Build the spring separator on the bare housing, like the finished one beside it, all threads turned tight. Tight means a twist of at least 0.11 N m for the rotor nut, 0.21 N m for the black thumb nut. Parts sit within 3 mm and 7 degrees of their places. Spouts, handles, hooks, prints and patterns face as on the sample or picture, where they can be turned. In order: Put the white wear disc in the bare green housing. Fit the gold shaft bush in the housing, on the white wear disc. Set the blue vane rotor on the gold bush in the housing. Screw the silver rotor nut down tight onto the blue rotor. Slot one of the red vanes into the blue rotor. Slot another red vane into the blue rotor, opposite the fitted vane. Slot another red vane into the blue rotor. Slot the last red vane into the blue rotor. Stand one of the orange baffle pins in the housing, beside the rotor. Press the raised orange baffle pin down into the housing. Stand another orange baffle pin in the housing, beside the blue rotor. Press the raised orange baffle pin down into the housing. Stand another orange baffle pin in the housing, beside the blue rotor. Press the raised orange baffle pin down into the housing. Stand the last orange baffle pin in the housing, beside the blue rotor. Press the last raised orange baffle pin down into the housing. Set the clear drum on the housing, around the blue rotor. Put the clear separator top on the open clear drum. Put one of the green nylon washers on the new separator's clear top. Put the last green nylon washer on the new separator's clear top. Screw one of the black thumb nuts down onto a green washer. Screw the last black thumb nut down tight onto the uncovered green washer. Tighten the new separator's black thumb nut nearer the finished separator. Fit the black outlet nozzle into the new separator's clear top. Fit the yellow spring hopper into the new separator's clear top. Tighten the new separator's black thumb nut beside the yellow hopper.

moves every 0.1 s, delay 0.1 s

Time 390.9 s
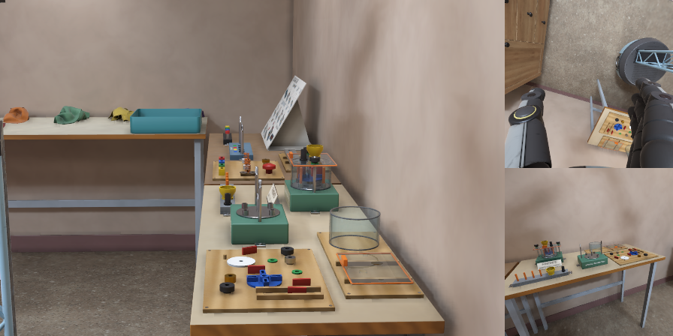C511 R409523470500600500469500595152t500408676i530590678m500590678r470590678e440376551

hold
Ri500503499r500503499
Ri500513494r500513494
Ri500520490r500520490
Ri500527483r500527483
Ri500521485r500521485
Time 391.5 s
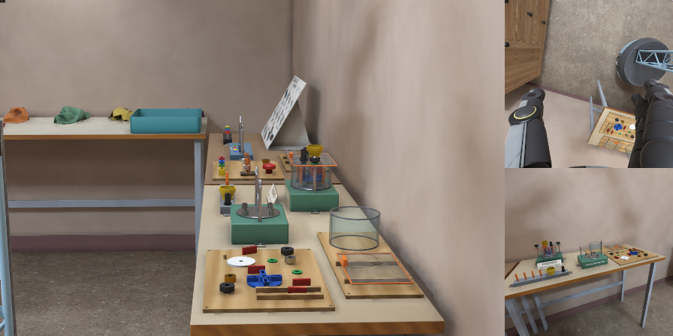C511 R409523470500600500469500595152t500407676i530611668m500590678r470611668e440376551

Ri500513490r500513490
Ri500507494r500507494
hold
hold
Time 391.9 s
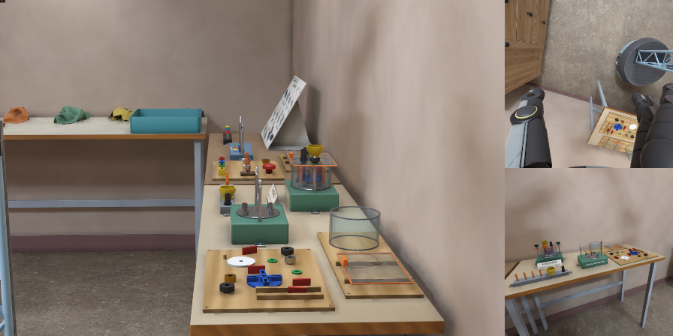C511 R409523470500600500469500595152t500407676i530624657m500590678r470624657e440376551

R504501506500501500500t500504500m500497500
R510503516500502500500t500507500m500493500
R519509529500504500500t500510500m500490500
R527518541500506500500t500510499m500490499
R531526548500508500500t500509499m500490499
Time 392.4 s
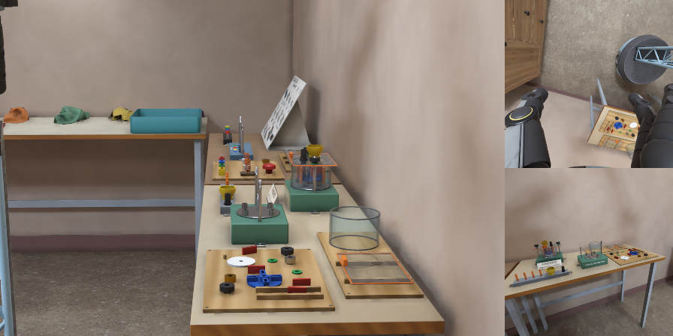C511 R414525478500600500473500596141t500416676i530625657m500581679r470625657e446373556

R533529550500509500500t500508500m500490500e522499516
R533531550500509500500t500507500m500490500e521501515
R532531551501508500500t500507500m500490500e521504514
R532531551501508500500t500507500m500489500e520506513
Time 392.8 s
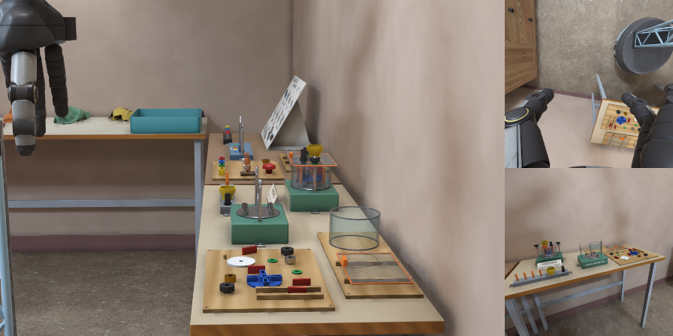C511 R428538498500600499486501599118t500426676i530625657m500568678r470625657e455374562

R533531550500509500500t500507500m500489500e519507512
R533531550500509500500t500508499m500489500e518508510
R532531550501508500500t500508500m500489500e516510508
R533531550501508500500t500509500m500489500e514511506
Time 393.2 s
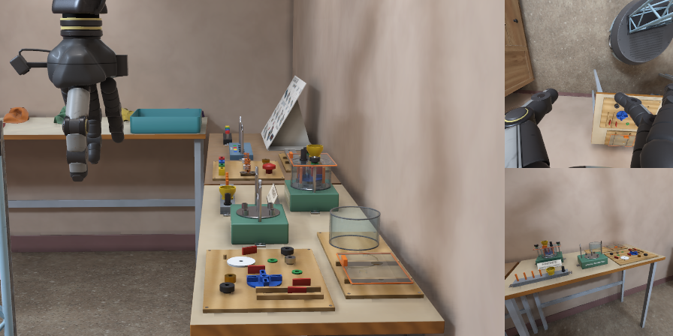C511 R442551519500600499498501600097t500434676i530625657m500554678r470625657e462377566

R532532551500509500500t500509500m500488500e511511503
R531528547500508500500t500509500m500488500e508511500
R526525541501507500500t500509500m500488500
R524523536501506499500t500509500m500489500
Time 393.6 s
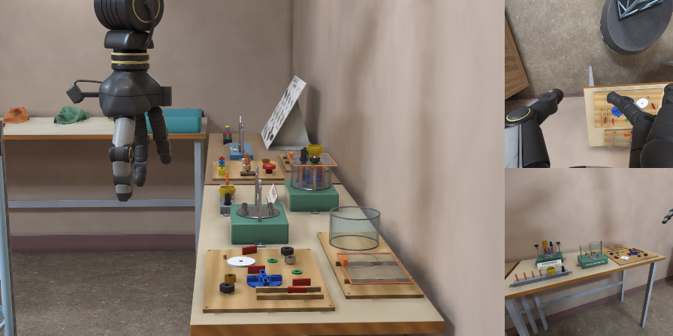C511 R455564539499600499510501599073t500444676i530625657m500540678r470625657e467382567

R522521534500505499500t500510500m500495500
R520519531500505500500t500511500m500496500
R520518531500505500500t500511500
R523520533500506499500t500512500
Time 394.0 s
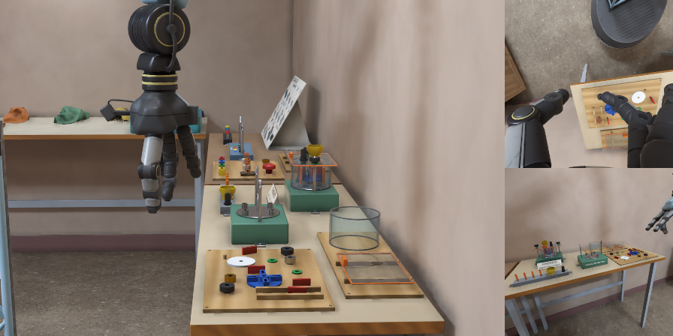C511 R464572553499600500519500598054t500455676i530625657m500532678r470625657e475389572

R527525540500507499500t500502499m500496499
R531529546500508500500t500510497i500495504m500483495r500495504
R534531550500509500500t500503500i500500501m500501500r500500501
R533532550500509500500t500504501i500501499r500501499
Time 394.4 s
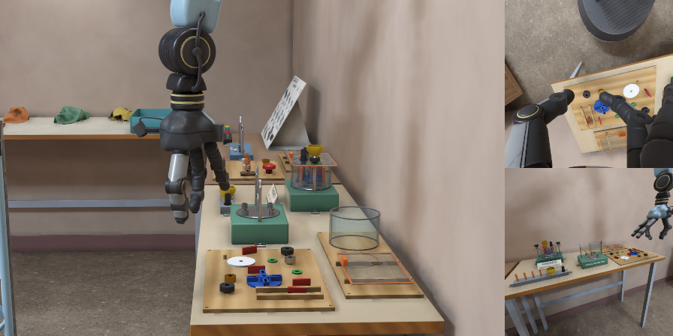C511 R476583570500600500529500596035t500464675i530622659m500522676r470622659e491401589

R532532550500509500500
R532532549500508500500m500503501
R531532547500508499500t500501500
R526530539500506499500
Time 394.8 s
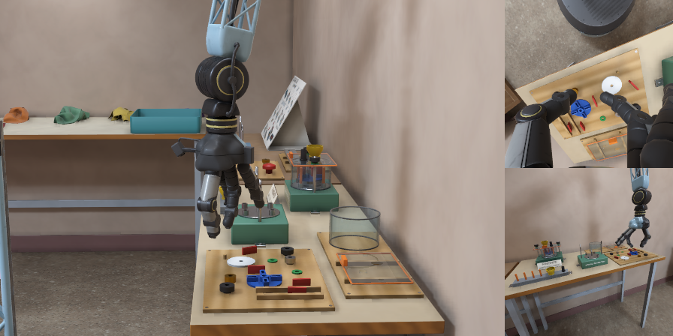C511 R490597591499600500541500591041t500466676i530624657m500531678r470624657e502414606

R517526526500504499500
R509518513
R503509505500501500500
hold
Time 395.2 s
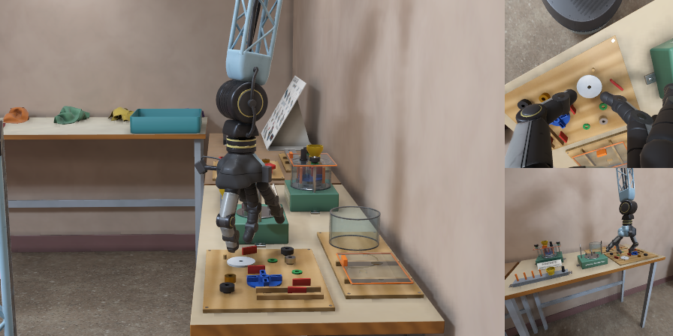C511 R496607601500600500546500589041t500467676i530624657m500531678r470624657e505422613

hold
hold
hold
R500508500
R500516500
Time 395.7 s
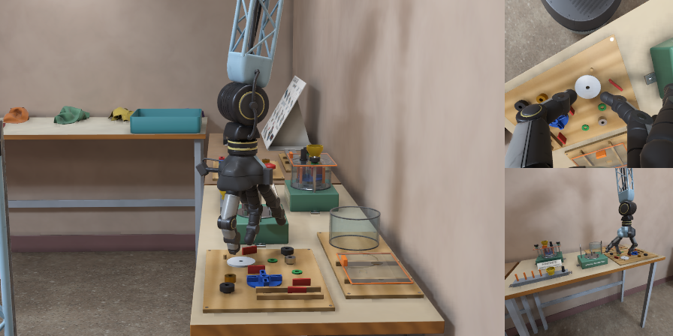C511 R496608601500600500546500589041t500467676i530624657m500531678r470624657e505423613

R500518500
R501513499
R499507500
hold
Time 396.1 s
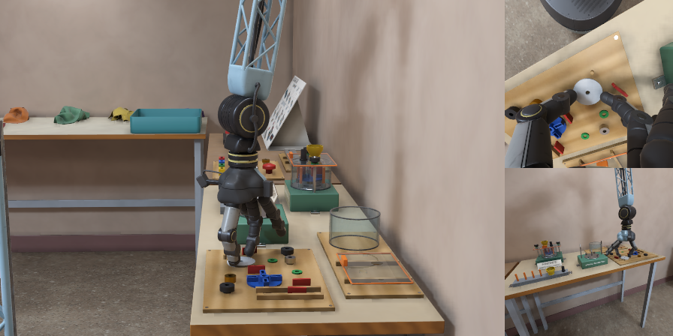C511 R496613601499600500546500589041t500467676i530624657m500531678r470624657e505429613

hold
hold
Rt500504500m500497500
Rt500505500m500495500
Rt500505500m500495500
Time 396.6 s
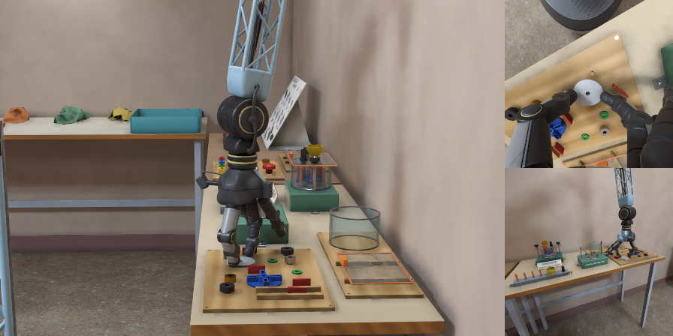C511 R496613601500600500546500589038t500468676i530624657m500529678r470624657e505429613

Rt500505500m500495500
Rt500505500m500495500
Rt500505500m500495500
Rt500502499m500497499
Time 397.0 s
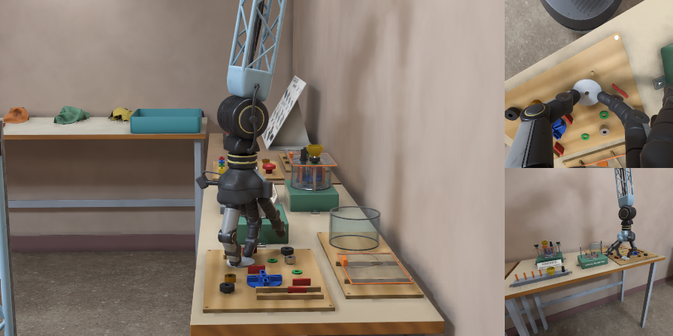C511 R496613601500600500546500589029t500473677i530624657m500525679r470624657e505429613

Rt500505498i500497503m500493497r500497503
Rt500508497i500493506m500488496r500493506
Ri500493506m500487496r500493506
R500496500i500492506r500492506
R500489500i500492506r500492506
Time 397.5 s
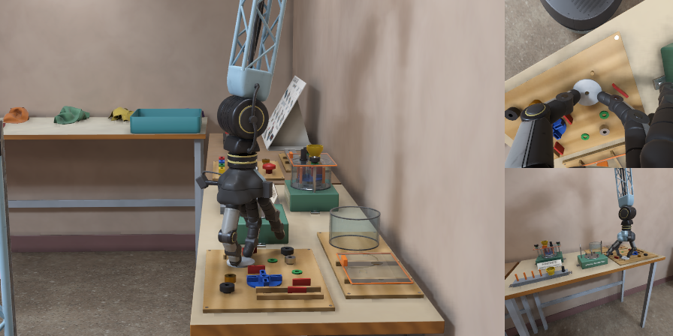C511 R496613601500600500546500589029t500473676i530618662m500525678r470618662e505428613

R500477501500503500500i500492506r500492506
R500465502500507500500i500492505r500492505
R501453506500511500500i500492505r500492505
R502443513500515500500i500492505r500492505
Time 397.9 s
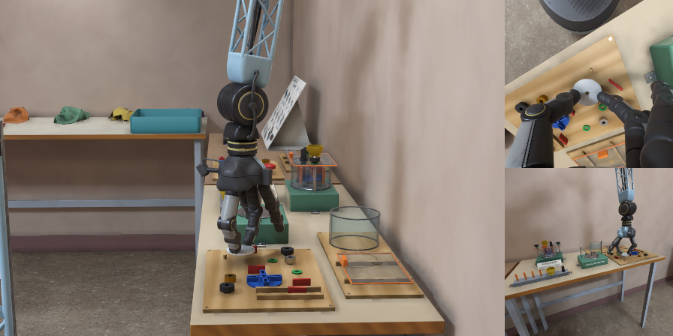C511 R496602601500600500552500585029t500473676i530608669m500525678r470608669e504414613

R503440523500517500500i500492505r500492505
R504443534500517501500
R506452545500518501500
R509462555500518501500
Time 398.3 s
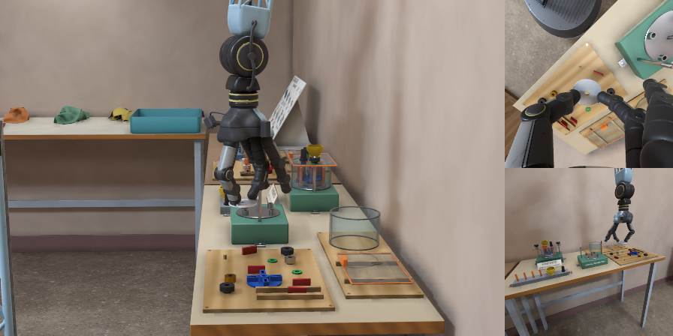C511 R498578612500600500571500571029t500473676i530600675m500525678r470600675e500391622

R510474562501518501500
R510484566501517500500
R510496565500517500500
R510509564500518500500
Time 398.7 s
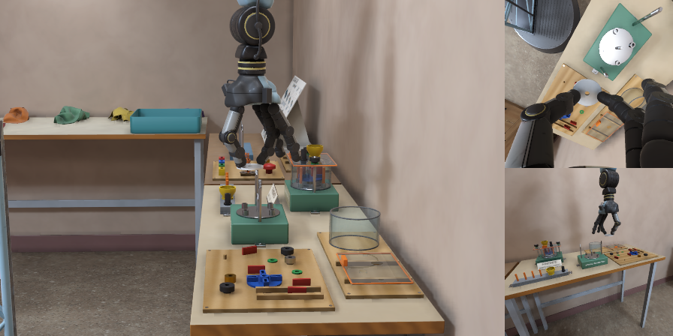C511 R502568637500600500587500550029t500473676i530599675m500525678r470599675e499383644

R509525556500517501500
R506540541501516500500
R504545523501513500500
R502539510500509499500
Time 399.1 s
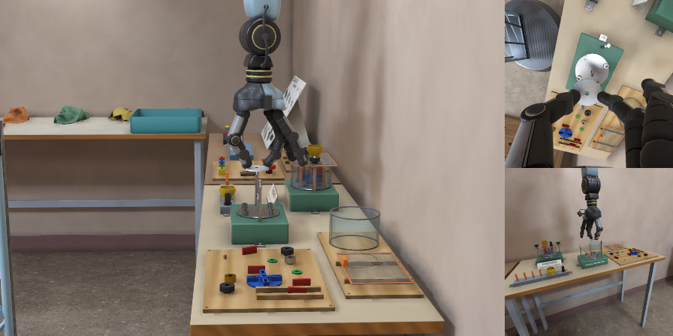C511 R505580658499600500596501527029t500473676i530599675m500525678r470599675e504397659

R501525502500505499500
R499510500
hold
hold
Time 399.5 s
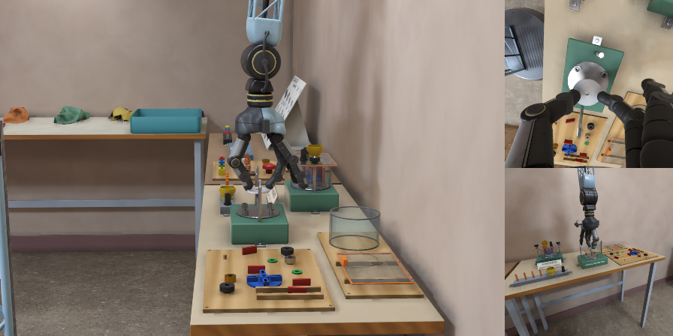C511 R506589660500600500598500521029t500473676i530599675m500525678r470599675e506403660

R500500500
R501501501
R501501501501500500500
R501502501
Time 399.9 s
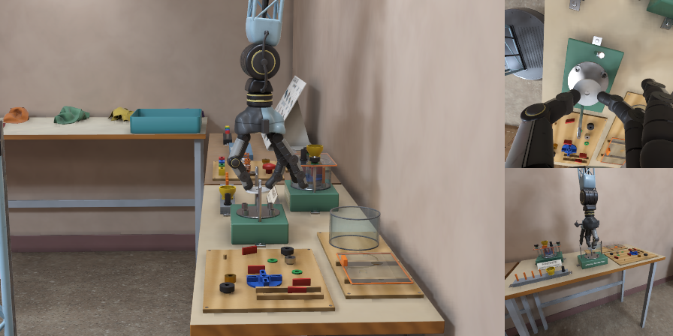C511 R506589660500600500598500521029t500473676i530599675m500525678r470599675e506404660

R500502500
R500503500
R500504500
R500508500
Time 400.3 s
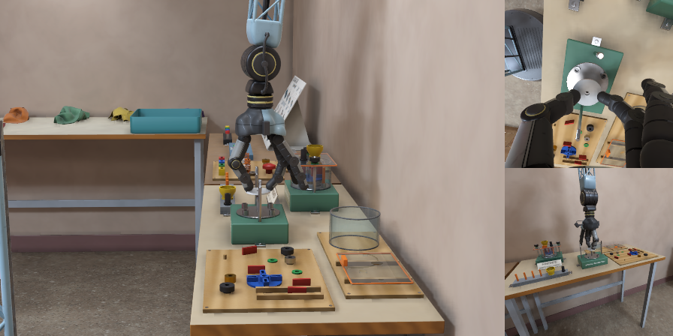C511 R506590660500600501598500521029t500473676i530599675m500525678r470599675e506405659

R500512500
R500515500
R500515500
R500515500
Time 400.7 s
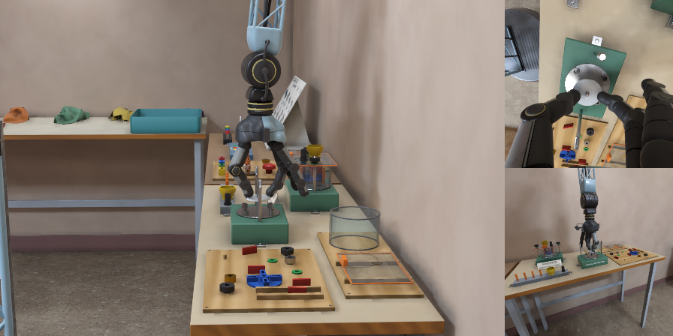C511 R506596660500600501598500521029t500473676i530599675m500525678r470599675e507411659

R500515500
R500513500
R500508500
hold
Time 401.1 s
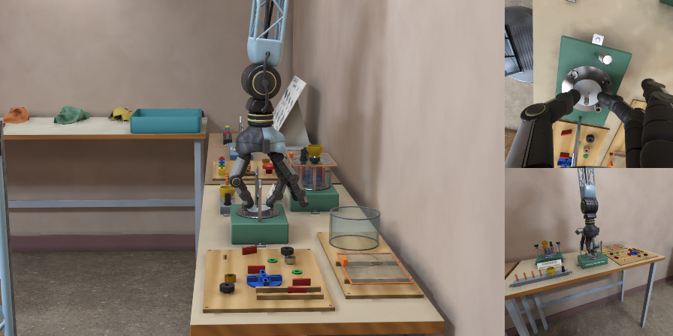C511 R506601660500600501598500521029t500473676i530599675m500525678r470599675e508416660

R500501500
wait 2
Rm500488496
Rt500505498i500506496m500492497r500506496
Rt500499499i500518489m500499499r500518489
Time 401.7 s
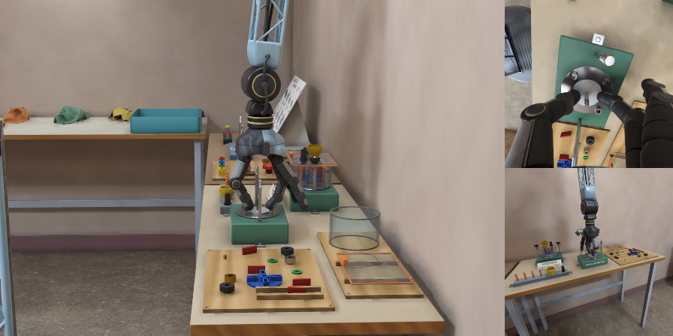C511 R506602660500600501598500521029t500473676i530599675m500525678r470599675e508416660

Rt500495500i500518488m500505500r500518488
Rt500495500i500514490m500506500r500514490
Rt500495500
Rt500496500i500507494m500502500r500507494
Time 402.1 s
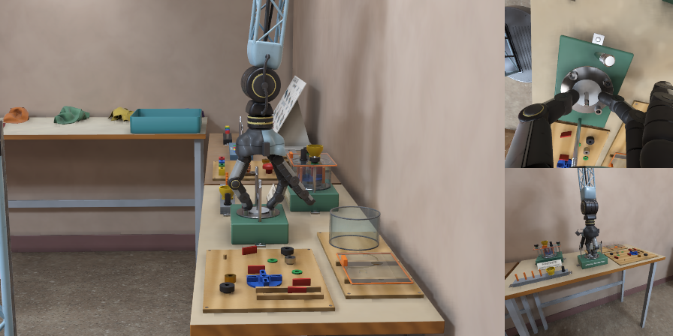C511 R506602660500600501598500521037t500469676i530616665m500529678r470616665e508416660

Ri500505496r500505496
Rt500499500i500505496r500505496
Rt500501500i500505496r500505496
R500499500i500504496r500504496
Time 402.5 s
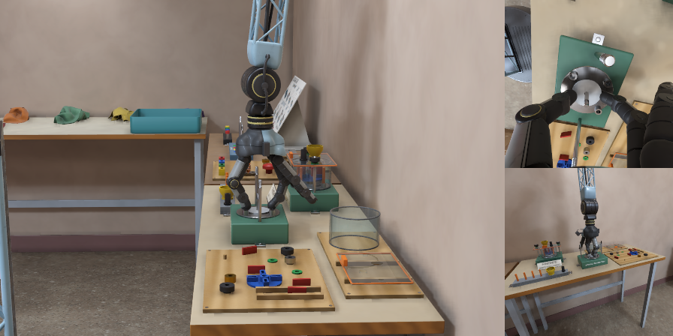C511 R506602660500600501598500521040t500466676i530621660m500530678r470621660e508416660

Ri500503497r500503497
hold
hold
R500491500
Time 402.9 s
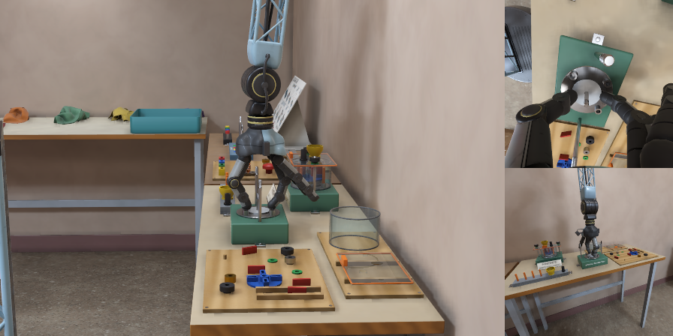C511 R506602660500600501598500521040t500467676i530624657m500530678r470624657e508416660

R499483499
R499481494
R498485490
R499492492
